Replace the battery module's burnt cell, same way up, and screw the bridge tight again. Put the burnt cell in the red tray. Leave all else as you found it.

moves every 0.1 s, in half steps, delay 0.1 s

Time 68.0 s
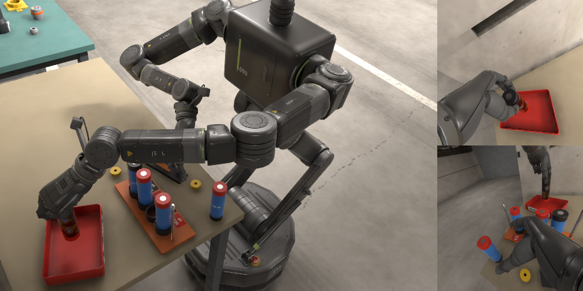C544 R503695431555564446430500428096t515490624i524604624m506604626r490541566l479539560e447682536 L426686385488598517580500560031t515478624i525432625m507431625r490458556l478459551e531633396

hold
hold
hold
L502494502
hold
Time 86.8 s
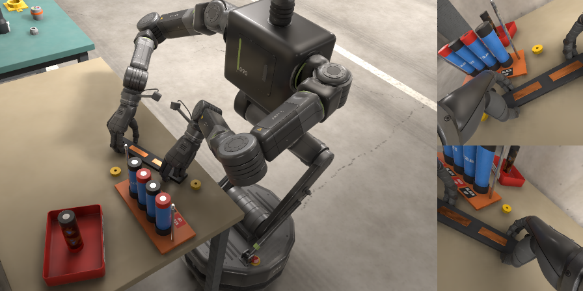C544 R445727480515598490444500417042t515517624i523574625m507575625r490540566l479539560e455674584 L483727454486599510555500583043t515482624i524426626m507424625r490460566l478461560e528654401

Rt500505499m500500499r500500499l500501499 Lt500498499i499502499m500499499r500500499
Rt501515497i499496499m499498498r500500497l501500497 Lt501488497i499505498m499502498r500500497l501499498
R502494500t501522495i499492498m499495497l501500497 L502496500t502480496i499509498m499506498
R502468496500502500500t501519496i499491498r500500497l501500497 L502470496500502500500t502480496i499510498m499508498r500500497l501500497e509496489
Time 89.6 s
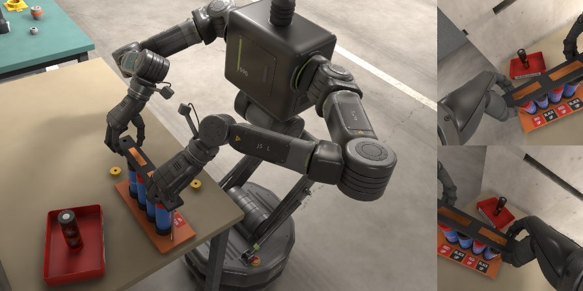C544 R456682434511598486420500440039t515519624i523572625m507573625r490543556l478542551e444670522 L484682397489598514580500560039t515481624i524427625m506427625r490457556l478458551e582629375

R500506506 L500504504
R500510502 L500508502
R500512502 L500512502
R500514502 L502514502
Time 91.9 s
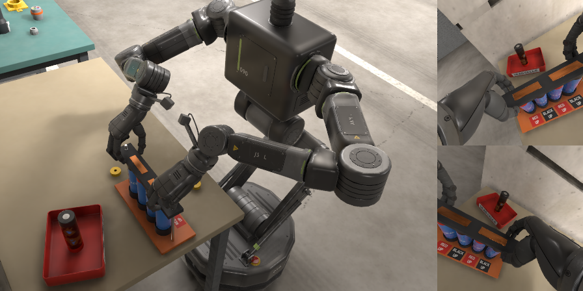C544 R457690434511598486420500441039t515519624i523572625m507573625r490543556l478542551e446674524 L484690398489598514580500560039t515481624i524427625m506427625r490457556l478458551e582632375

hold
R500498504
R500498506 L500498506
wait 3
R498500504t501511498i499494499m499496499 L500500504t500489498i500506499m500505499
R498502504t500499500i500499500m500499500 Lt500501500i500501500m500501500
Ri500501500m500501500 Li500499500m500499500
R500500504t500499500i500502500m500502500 Lt500501500i500498500m500498500
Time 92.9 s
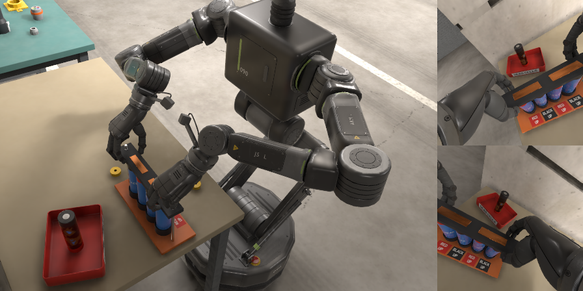C544 R457690434511598486420500440041t515518624i523573625m507573625r490543556l478542551e445675525 L484690398489598514580500560040t515482624i524427625m506427625r490457556l478458551e582633375

Rt500499500i500502500m500503500 Lt500501500i500498500m500498500
R500492502t500498500i500503500m500503500 L500492502t500502500i500497500m500497500
R498468504500498502500t500493500i500509500m500508500r500499504l500499503 L502468504500500498500t500508500i500492500m500492500r500500503l500501503
R493448512504496502500t500491500i500511500m500510500 L509444512500498496500t500509500i500490500m500490500r500501504e502468502
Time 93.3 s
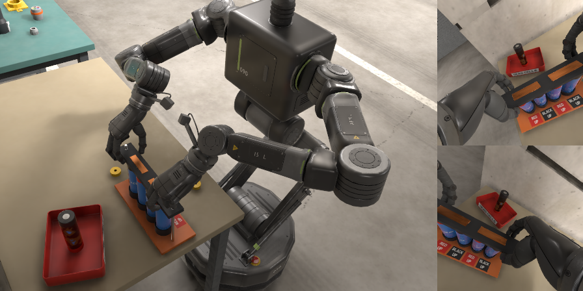C544 R456691435511598486419500441045t515515624i524575625m507576625r490543556l478542551e446675525 L484690398490598514580500560045t514484624i524424625m506424626r490457556l478458551e581633375

R470464540514486503500t500494500r500498507l501498506e477464521 L526448543499492488500r500503504l501502506e486458505
R447500563522478507500l500499503e477472555 L546468576499488478500r500502505l500501503e466460508
R439540557515486515500r500500503l500500502e488496569 L555484595496484472500r500501505l500500503e449462513
R448574537503500518500r500500502l500500502 L555498599494482472500r500499503l500500502e433466516
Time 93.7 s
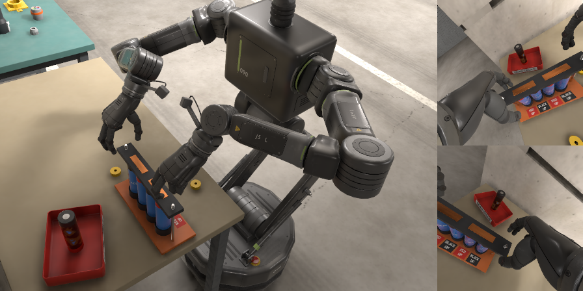C544 R449686443507600497426503433064t515508624i524586625m507586625r490541563l478540556e441669532 L491681408499599514576492565064t514493624i524414626m506414625r490460562l478460556e576624376

R463596522497510514500r500500502 L551520595493476476500r500500502e415476521
R475604517496514508500 L545540592493472482500r500500502l500500501e397490530
R483606521502512502500r500500501l501500501e515528523 L535566584489468491500l500500501e384510536
R487598525506508498500l501500501e518534529 L520580575488466501500e378532545
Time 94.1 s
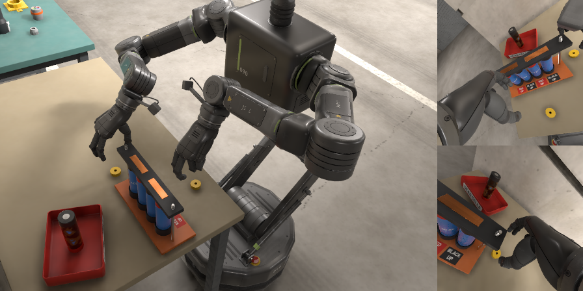C544 R441706448499600497422497438064t515508624i524586625m507586625r490541565l478540558e444677541 L501687427511599510562486577064t514493624i524414625m506414625r490460566l478460558e557621382

R493582520506504498500 L509594564488464507500l501501501e383554550
R497562512l500499501 L503598554489466511500
R500534504 L502600546491468511500
L502596540493472510500
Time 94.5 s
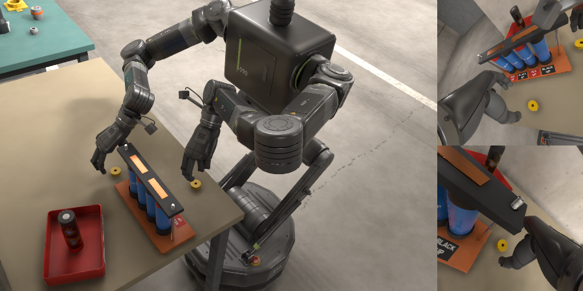C544 R439722451500600500420500440064t515507624i524586625m507586625r490541566l479539559e447682545 L502706439505600503542495591064t514493624i524414625m506414625r490460566l479461559e535635392

L501580526494480508500
L503560514e475546527
L502534504
L502512502500500502500
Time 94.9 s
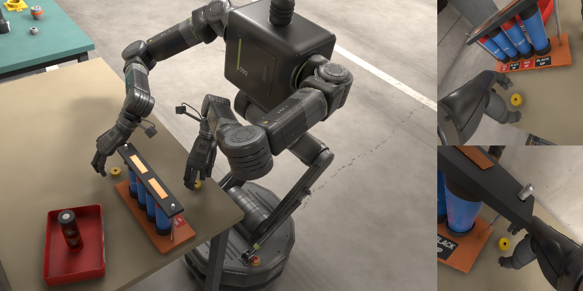C544 R439722451500600500420500440064t515507624i524586625m507586625r490541566l479539560e447682545 L502722443501600500531500595064t514493624i524414625m506414625r490460566l479461559e529646398

hold
hold
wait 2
L502498498
R504498498 L502498496
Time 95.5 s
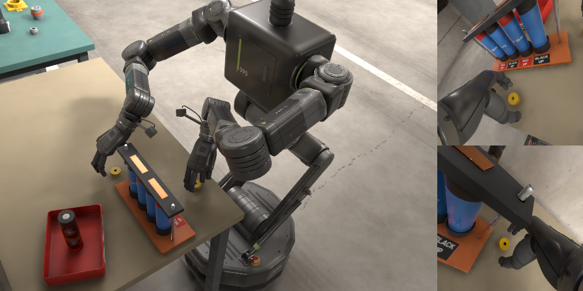C544 R439722451500600500420500440064t515507624i524586625m507586625r490541566l479539560e447682545 L502722443500600500531500595064t514493624i524414625m506414625r490460566l479461559e529646398

R504498496
hold
hold
hold
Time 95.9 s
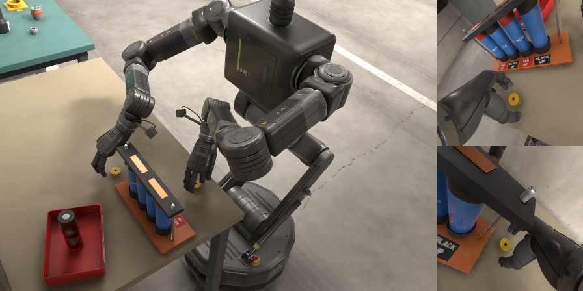C544 R439722451500600500420500440064t515507624i524586625m507586625r490541566l479539560e447682544 L502722443500600500531500595064t514493624i524414625m506414625r490460566l479461559e529646398

R502506500t500506500i500495500m500494500 L504508498t501494500i500505500m500506500
R502514500t500512500i500489500m500489500 L506516496t501488500i500511500m500511500
R502520498t500512500i500488500m500488500 L506522496t500488500i500512500m500512500
R500518498t500511500i500488500m500488500 L504520496t500489500i500512500m500512500
R500512500t500509500i500488500m500488500 L504512498t500490500i500513500m500512500
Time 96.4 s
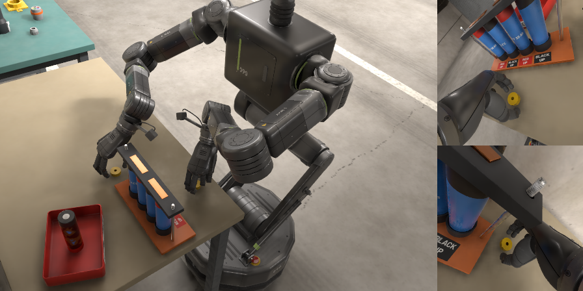C544 R439726451500600500420500440041t515519624i524575626m507574625r490541566l479539560e448684544 L502726442500600500531500595041t515481624i524426626m506426626r490460566l479461559e530648397

Rt500509500i500489500m500490500 Lt500491500i500508500m500508500
R502498500t500509500i500494500m500495500 Lt500491500i500506500m500506500
Rt500502499i500499499m499499499 Lt500498499i499502499m500502499
Rt501510497i499496498m499495497r500500498l500501498 Lt501491497i499506498m500506497r500500497l500500498
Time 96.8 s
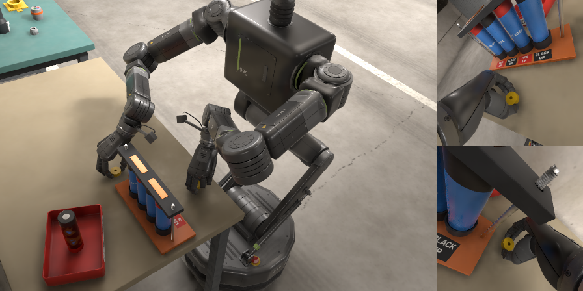C544 R439727451500600500420500440025t515525625i524565626m507566626r490541566l479539560e448684544 L502727442500600500531500595025t515474625i524435626m506434626r490460566l479461559e530649397

R502494500t501517494i499492497m499491496r500500497l501500497 L502494500t502483494i498509496m500509495
R504472504500490500500t501518495i499491498l501501497 L500472498500496500500t502481494i499509497r500500497l501500497
R506452508500476500500t501519495i499490498m500489497r500500497l501501497 L500444494500490500500t502480495i499510498m500509497r500500497e504466492
R511460515500444500500t501518495r500500497 L497420480500474500500t501481495i499510498l501499498e507450490
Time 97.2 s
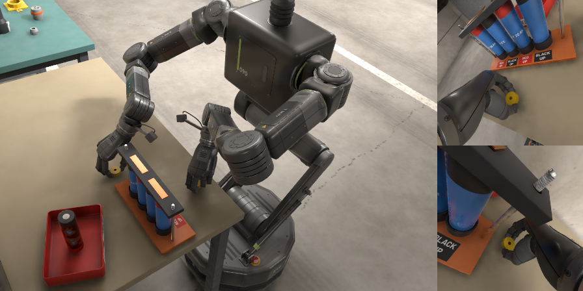C544 R439724451500600500423500436023t516527624i524564625m506565625r490541563l479539556e447682546 L502723442500600500530500596023t516474624i524436625m506435625r491460563l479461557e530646397

R517480523500414500500i498491497r500500497l500500498 L494406466500456500500m500510497r500500497l500500498e508422492
R518492529500398500500r500500497l500500498 L490402458500444500500l500500498e508394496
R518492529500396500500e481442551 L488404457500442500500m499510496r499500497l500500498e510380505
R515488525500400498500r500501497l500501498e482446529 L487414451500442498500e517386509
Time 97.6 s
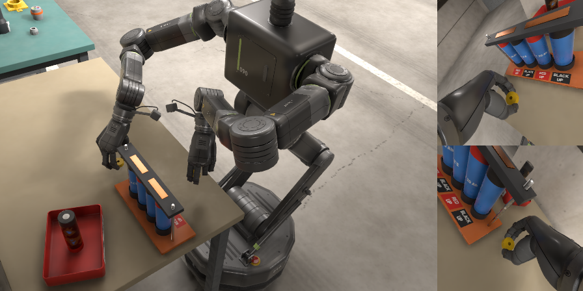C544 R442720456500600501471501404023t516526624i524564625m506565626r490541559l479540553e443672558 L501705435500600500499500600023t515474624i524436626m507435625r491460560l479461554e532627396

R513482521500404498500 L487420443500440500500r500499498l500499498e525396511
R511472515498402498500 L486430431500436500500e527402517
R511458511500400498500m500490496r499501499l500501499 L482438421500434500500e527424513
R508438506500396498500 L477448413500432500500r499499499l500499499e521446511
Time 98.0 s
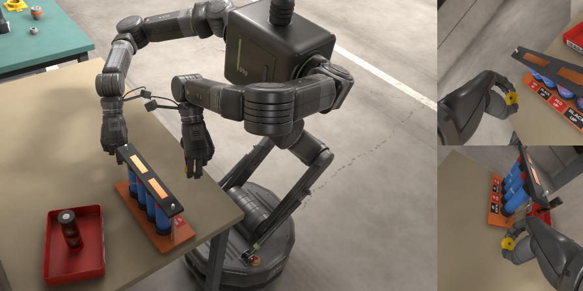C544 R444716460500600500537500407023t516526624i524564625m506565626r490541557l479541552e440665556 L497690423500600500457500590023t515474624i524436626m506436625r490459557l479460552e538607398

R504418498500394500500 L475458405500430500500e514474503
R499400488500396500500 L475464399500430500500
R499390482500402498500 L474470397500432500500r500498499
R502392472502404500500e497436374 L479484413498442500500
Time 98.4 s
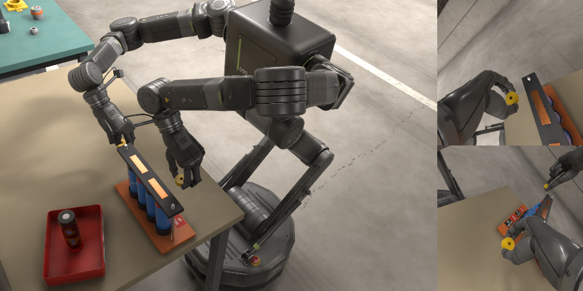C544 R445700459500600499589500455023t516526624i524564625m507565626r490542556l478542551e437658538 L492682403500600500420500559023t515474624i524436626m506436625r490459557l478459551e540606397

R510400459502398500500e510422359 L487500437498458500500
R523420445502394500500e528402346 L494508464498476500500
R534446432502394502500e550396343 L499506486
R536472434502408502500e565410362
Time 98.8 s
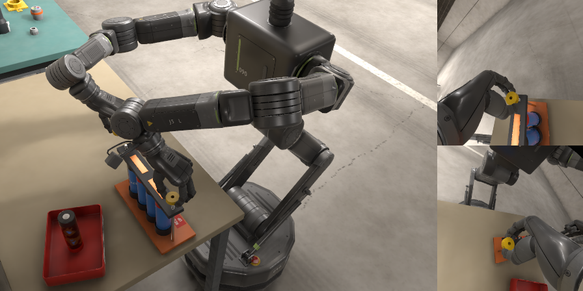C544 R447682450501600499597499524023t516526624i524564625m507565626r490542556l478542551e442640510 L489682391501600500407501536023t515474624i524436626m506436625r490457556l478459551e538610397

R531498450502430502500e560442395
R516510471500458502500e543468436
R505508490t500519494m499490495r500501499
hold
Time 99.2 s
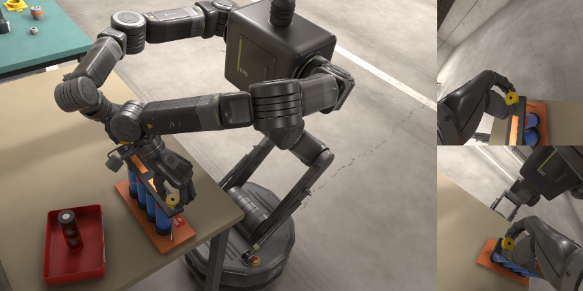C544 R452682440500600500578500562023t516526624i524564625m507565626r490542556l478542551e451631495 L489682391500600500407500536023t515474624i524436626m506436625r490457556l478459551e538609397

hold
R502498504500500500500
hold
R502498502
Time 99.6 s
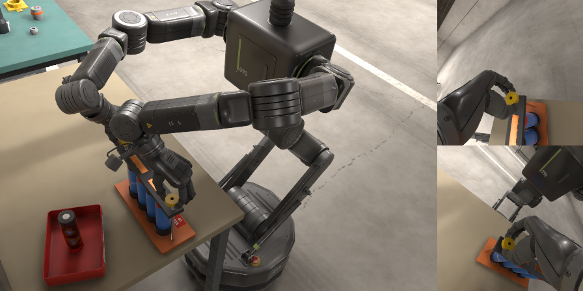C544 R452682440500600500578500563023t515526624i524563625m506565625r490543556l478542551e451632496 L489682392500600500407500536023t515474624i524436626m506436625r490457556l478459551e538610397

hold
L500498504
hold
hold
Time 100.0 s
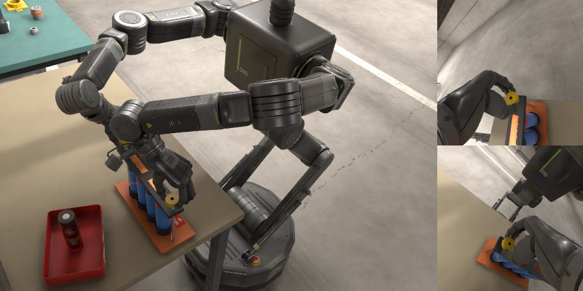C544 R452682440500600500578500563023t515526624i524563625m506565625r490543556l478542551e451632496 L489682392500600500407500536023t515474624i524436626m506436625r490457556l478459551e538610397

hold
R504500504 L504498502
R506502506 L506500502
R506504506 L504502502
R502504504 L502504502
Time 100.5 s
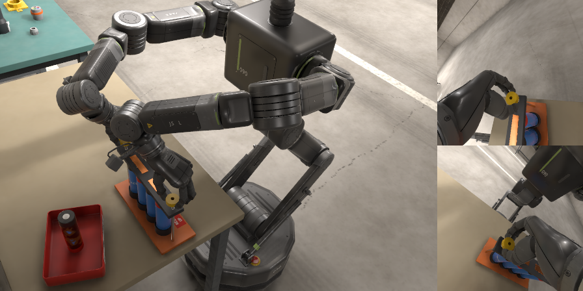C544 R453683441500600500578500563023t515526624i524563625m506565625r490543556l478542551e450632496 L489682392500600500407500536023t515474624i524436626m506436625r490457556l478459551e538610397

R500506502 L502506502
R500508502 L502508502
R502510502 L502510502
R502508502 L500508502
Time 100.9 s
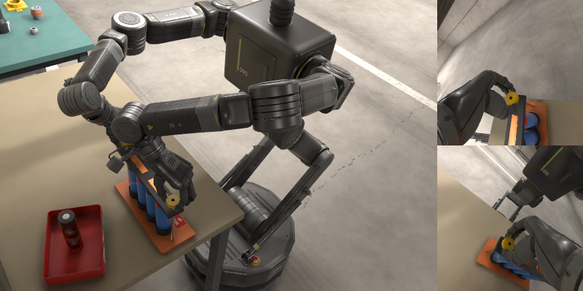C544 R453684441500600500578500563023t515526624i524563625m506565625r490543556l478542551e450633496 L489684392500600500407500536023t515474624i524436626m506436625r490457556l478459551e538611396

R502504502 L500504502
hold
L502498502
hold
hold
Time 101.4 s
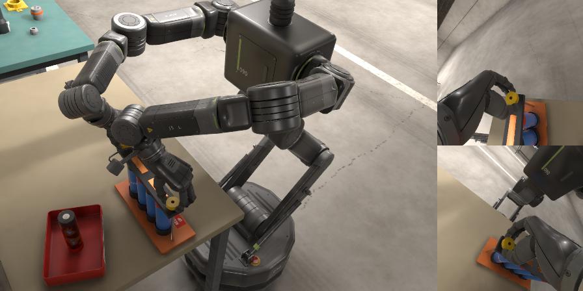C544 R453685441500600500578500563023t515526624i524563625m506565625r490543556l478542551e450634496 L489686392500600500407500536023t515474624i524436626m506436625r490457556l478459551e537611396

hold
hold
R500498504
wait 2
R502498504
hold
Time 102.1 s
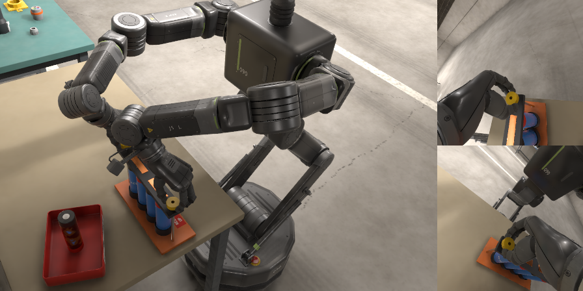C544 R453685441500600500578500563023t515526624i524563625m506565625r490543556l478542551e450634496 L489685392500600500407500536023t515474624i524436626m506436625r490457556l478459551e538611396

hold
R502500502 L502500502t501480494i498511496
R502504502t500520494m500489496 L502502502
R502504502 L502504502
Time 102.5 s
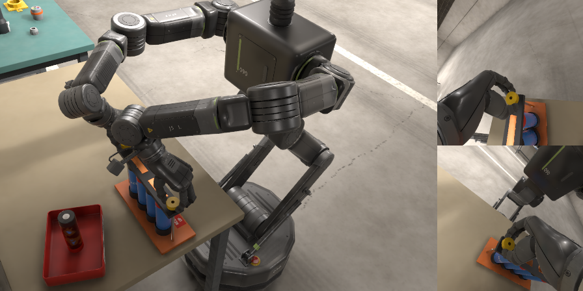C544 R453686441500600500578500563023t515526624i524563625m506565625r490543556l478542551e450634496 L489686392500600500407500536023t515474624i524437625m506436625r490457556l478459551e538611396

R502502502500506500500 L500504502500506500500
R502500502500542500500 L500500502500542500500
R502502502498584500500e463506560 L502500502500584500500e526474495
R502502502498610500500 L502500500500608500500
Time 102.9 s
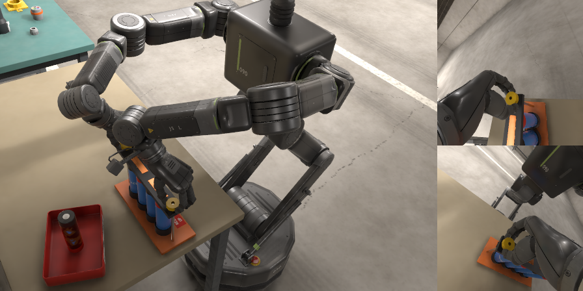C544 R453686441500600500588500547023t514526624i524563625m507565625r490543556l478542551e446635502 L489687392500600500415500553023t515474624i524437625m506436625r490457556l478459551e540609396

R502500500500614500500e453500599 L502500500500612500500e551468481
R500502500500614500500 L502500500500614500500
R500502498500616500500e466488608 L502500500500614500500e576502456
R500502498498614500500 L500500500500612500500
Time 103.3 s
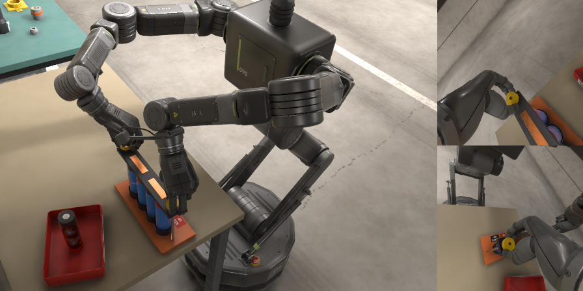C544 R453686441500600501596501471023t513526624i524563625m507565625r490543556l478542551e438634522 L489687392500600500478500598023t516474624i524437625m506436625r490457556l478459551e552605390

R498502498498612500500t503520494e485466595 L500500498500610500500
R498502500498604500500 L500500500500602500500e594526457
R496502500498594500500 L500500500500592500500
R496502500498582500500e513420527 L500500498500580500500
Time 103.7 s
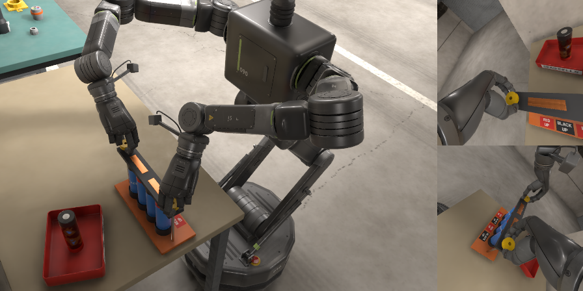C544 R453686440500600500551500414023t515526624i524563625m507565625r490543556l478542551e436625537 L489687392500600500550500587023t516474624i524437625m506436625r490457556l478459551e570609381

R496500502498572500500 L502500498500570502500
R496500502500566500500 L500500498502564502500
R496502502500564500500 L500500498502562500500
R496502502502564502500e515462483 L500500498500562500500
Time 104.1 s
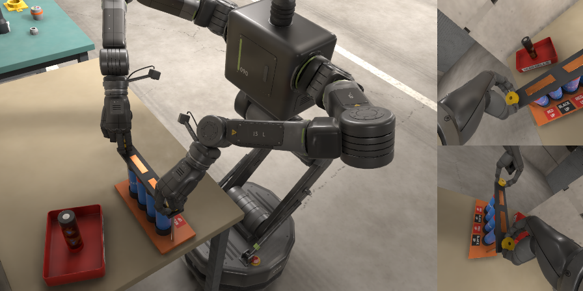C544 R453686440501600500503500400023t515526624i524563625m507565625r490543556l478542551e440609536 L489687392500600500585500552023t516474624i524437625m506436625r490457556l478459551e581613379

R498502502502568502500e499506486 L500500500500566500500
R496502502500570502500e487536489 L500500500500568500500
R494500504498572500500e489538479 L500500498502568500500e518528493
R494500504500572500500 L498500498502570500500e513556485
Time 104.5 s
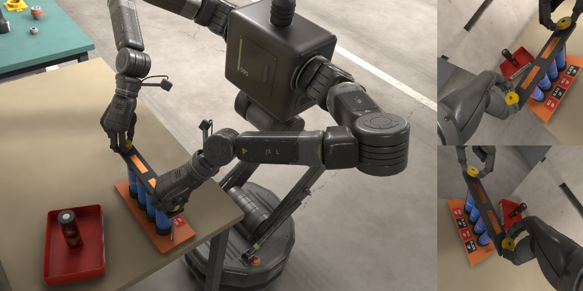C544 R452687440500600500458500409023t516526624i524563625m507565625r490543556l478542551e440612533 L489687392500600499600500508023t516474624i524436625m506436625r490457556l478459551e586616378

R496500502502572502500 L498500500500570500500e505576482
R496500504502576502500 L500500500500574500500e493582486
R494500504500586500500 L500500500502584500500t499479494m500509497
R494500504500594500500 L500500500502594500500
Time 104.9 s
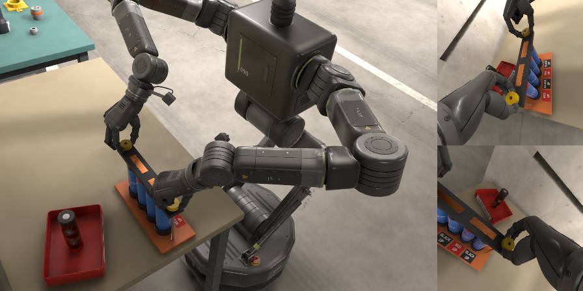C544 R452687440500600500423500436023t516526624i524563625m507564625r490543556l478542551e441611525 L489687392500600499594499465023t516474624i524436625m506436625r490457556l478459551e587627375

R496502506502602500500 L498500500500602500500
R496500506502610500500e535508414 L498500500500608498500
R496500508502614500500 L498500502502612498500e397514518
R498500508502614502500e540510426 L498500502502614498500
